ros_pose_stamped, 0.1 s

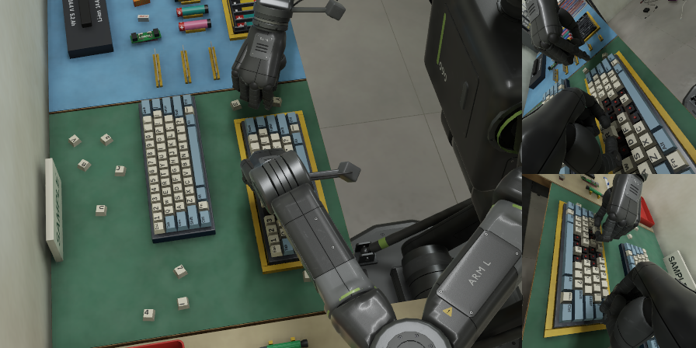R 350 -136 74, 0 0 -100, 50 87 0, 0, tips 21 44 80, 18 48 125, 6 44 74, -10 41 66, -23 39 60. L 364 42 45, 0 0 -100, 0 100 0, 5, tips 18 -32 107, 18 -59 108, 7 -43 72, -10 -41 64, -21 -40 58. Base. Camera 499 738 1115, -9 -57 -82, -99 17 -1
right_pose: {position: {x: 0.3499, y: -0.1358, z: 0.0741}, orientation: {x: 0.256, y: 0.967, z: 0.000, w: 0.000}}
right_gripper: {position: 0.0000}
right_thumb: {thumb_x: 0.0209, thumb_y: 0.0439, thumb_z: 0.0805}
right_index: {index_x: 0.0176, index_y: 0.0477, index_z: 0.1245}
right_middle: {middle_x: 0.0063, middle_y: 0.0436, middle_z: 0.0741}
right_ring: {ring_x: -0.0103, ring_y: 0.0406, ring_z: 0.0664}
right_little: {little_x: -0.0226, little_y: 0.0391, little_z: 0.0602}
left_pose: {position: {x: 0.3637, y: 0.0424, z: 0.0446}, orientation: {x: -0.001, y: 1.000, z: 0.001, w: 0.000}}
left_gripper: {position: 0.0046}
left_thumb: {thumb_x: 0.0176, thumb_y: -0.0317, thumb_z: 0.1068}
left_index: {index_x: 0.0181, index_y: -0.0594, index_z: 0.1079}
left_middle: {middle_x: 0.0067, middle_y: -0.0431, middle_z: 0.0720}
left_ring: {ring_x: -0.0096, ring_y: -0.0407, ring_z: 0.0642}
left_little: {little_x: -0.0208, little_y: -0.0397, little_z: 0.0578}
base: {forward: 0.0000, left: 0.0000, turn_left: 0.000}

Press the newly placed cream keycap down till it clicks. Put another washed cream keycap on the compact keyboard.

right_pose: {position: {x: 0.3499, y: -0.1352, z: 0.0741}, orientation: {x: 0.256, y: 0.967, z: 0.000, w: 0.000}}
right_thumb: {thumb_x: 0.0211, thumb_y: 0.0444, thumb_z: 0.0807}
right_index: {index_x: 0.0176, index_y: 0.0477, index_z: 0.1247}
right_middle: {middle_x: 0.0062, middle_y: 0.0435, middle_z: 0.0744}
right_ring: {ring_x: -0.0103, ring_y: 0.0403, ring_z: 0.0665}
right_little: {little_x: -0.0224, little_y: 0.0386, little_z: 0.0604}
left_pose: {position: {x: 0.3646, y: 0.0429, z: 0.0437}, orientation: {x: -0.001, y: 1.000, z: 0.001, w: 0.000}}
left_gripper: {position: 0.0028}
left_thumb: {thumb_x: 0.0174, thumb_y: -0.0325, thumb_z: 0.1055}
left_index: {index_x: 0.0181, index_y: -0.0574, index_z: 0.1070}
left_middle: {middle_x: 0.0067, middle_y: -0.0431, middle_z: 0.0719}
left_ring: {ring_x: -0.0097, ring_y: -0.0407, ring_z: 0.0640}
left_little: {little_x: -0.0205, little_y: -0.0397, little_z: 0.0577}
base: {forward: -0.0001, left: 0.0000, turn_left: 0.000}
